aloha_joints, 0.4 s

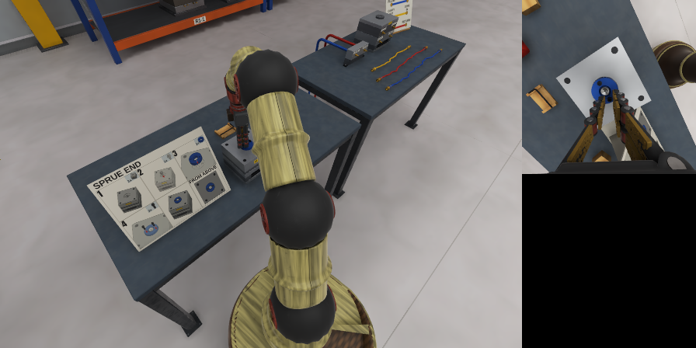R joints 35 26 26 74 0 54 -89, 581 -381 171, 0 -1 -100, -82 58 -1, 16. Torso joints 244. Camera 28 130 909, 41 -46 -79, -75 -66 0
[0.605, 0.462, 0.448, 1.285, -0.004, 0.934, -1.559, 0.12, 0.244]

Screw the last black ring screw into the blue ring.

[0.601, 0.460, 0.450, 1.288, -0.008, 0.930, -2.464, 0.12, 0.244]
